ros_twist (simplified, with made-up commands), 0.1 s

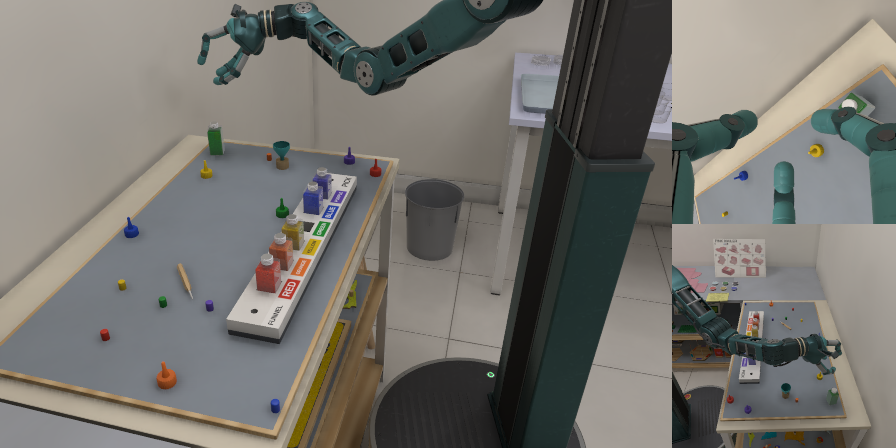R 625 -409 242, 72 4 -69, -69 -4 -72, 51, tips 0 -34 152, 30 17 153, -29 17 152. Base. Camera 350 1000 706, 0 -84 -54, -100 1 -1

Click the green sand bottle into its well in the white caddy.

twist: {linear: {x: -0.046, y: -0.090, z: 0.013}, angular: {x: -0.04, y: -0.07, z: -0.23}}
gripper: {position: 0.051}
thumb: {thumb_x: 0.000, thumb_y: 0.000, thumb_z: 0.000}
index: {index_x: 0.000, index_y: 0.000, index_z: 0.000}
middle: {middle_x: 0.000, middle_y: 0.000, middle_z: 0.000}
cmd_vel: {linear: {x: 0.000, y: 0.000}, angular: {z: 0.00}}
